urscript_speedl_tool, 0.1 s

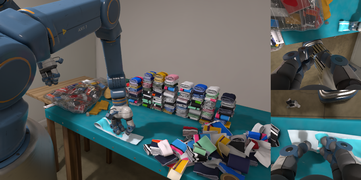R -28 441 726, 17 98 -12, -80 21 57, 20, tips 0 -22 116, 15 21 117, -15 20 117. L -391 296 912, 35 91 -23, 75 -42 -50, 8, tips 0 16 116, 15 -14 117, -15 -14 117. Camera 1231, 2 33 94, 100 -5 0

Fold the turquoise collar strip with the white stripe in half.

speedl(in_tool([-0.014, -0.068, 0.015, 0.00, -0.02, -0.08]), a=5) # right
rq_move(210) # right
set_thumb([0.000, 0.000, 0.000]) # right
set_index([0.000, 0.000, 0.000]) # right
set_middle([0.000, 0.000, 0.000]) # right
speedl(in_tool([0.000, 0.000, 0.000, 0.00, 0.00, 0.00]), a=5) # left
rq_move(237) # left
set_thumb([0.000, 0.000, 0.000]) # left
set_index([0.000, 0.000, 0.000]) # left
set_middle([0.000, 0.000, 0.000]) # left
